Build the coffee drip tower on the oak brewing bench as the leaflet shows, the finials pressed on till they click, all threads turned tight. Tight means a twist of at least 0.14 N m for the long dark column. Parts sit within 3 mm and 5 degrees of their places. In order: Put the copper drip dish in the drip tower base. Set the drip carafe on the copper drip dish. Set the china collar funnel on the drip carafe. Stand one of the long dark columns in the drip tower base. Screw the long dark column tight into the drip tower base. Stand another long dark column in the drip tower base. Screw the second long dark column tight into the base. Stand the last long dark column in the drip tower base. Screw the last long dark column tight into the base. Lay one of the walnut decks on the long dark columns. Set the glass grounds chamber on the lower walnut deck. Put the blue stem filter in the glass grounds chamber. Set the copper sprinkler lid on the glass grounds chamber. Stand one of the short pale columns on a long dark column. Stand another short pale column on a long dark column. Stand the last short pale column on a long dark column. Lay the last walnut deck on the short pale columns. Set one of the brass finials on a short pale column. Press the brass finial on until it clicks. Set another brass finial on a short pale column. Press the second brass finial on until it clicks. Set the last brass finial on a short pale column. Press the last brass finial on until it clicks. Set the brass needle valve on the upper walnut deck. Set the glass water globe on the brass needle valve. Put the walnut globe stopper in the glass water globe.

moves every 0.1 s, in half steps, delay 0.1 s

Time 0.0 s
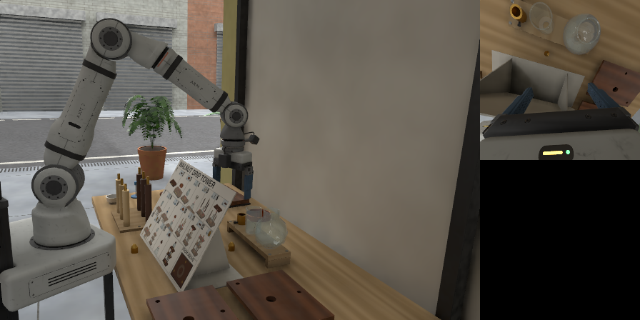C513 R498590529501600500576500435110e419485513

hold
R500496500
R500488500e500488500
R500476500e500474500
R500464500e502462501
R500454500e498456499
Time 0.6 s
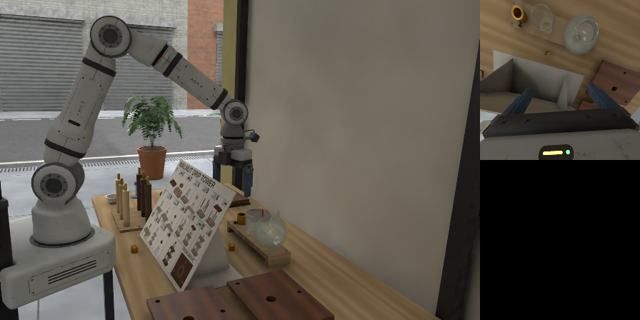C513 R498587529501600500576500435110e419480513

R500444500e496454500
R500444500e496454500
R500452500e498456499
R500456500e500456500
